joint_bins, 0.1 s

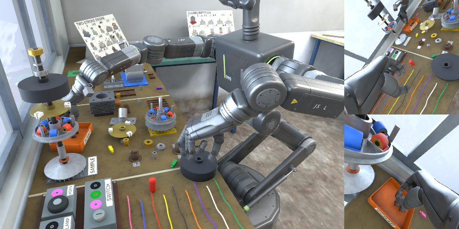R joints 106 0 -103 32 -107 58 -129, 782 -70 75, 7 -2 -100, 98 -18 7, 5, tips 16 33 124, 15 60 126, 7 45 63, -10 43 56, -22 42 51. L joints 135 76 -109 98 112 -67 -19, 506 368 175, 0 0 -100, -77 64 0, 34, tips 15 -22 125, 24 -71 126, 6 -71 125, -10 -41 66, -21 -39 60. Torso joints 164. Base. Camera 779 758 555, -39 -78 -50, -90 44 1

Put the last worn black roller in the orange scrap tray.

128 128 128 128 128 128 128 0 128 128 128 128 128 128 128 128 128 128 128 128 128 128 128 128 128 128 128 128 128 128 90 128 128 128 128 128 128 128 128 128 128 128 128 128 128 128 128 128 128 128
